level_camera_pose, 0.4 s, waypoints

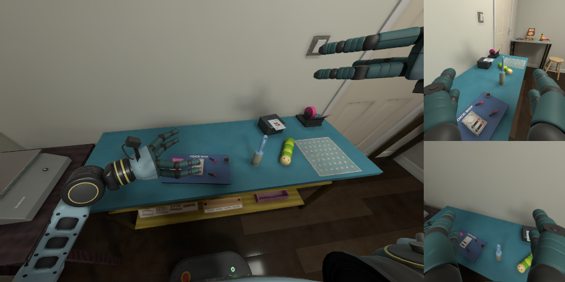R 245 82 286, -47 33 82, 87 4 49, 112, tips 19 -66 131, 19 66 131, -19 66 131, -19 -66 131. L -80 308 256, 84 13 53, 54 1 -84, 112, tips 19 66 131, 19 -66 131, -19 -66 131, -19 66 131. Base. Camera 558, 0 73 69, 100 0 0
R561520321453533582587504549112t500500500i500500500m500500500r500500500 L480577314584513553554501416112t500500500i500500500m500500500r500500500 B500500500

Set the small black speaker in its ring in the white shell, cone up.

L480577314584512553554501416112 B535431502
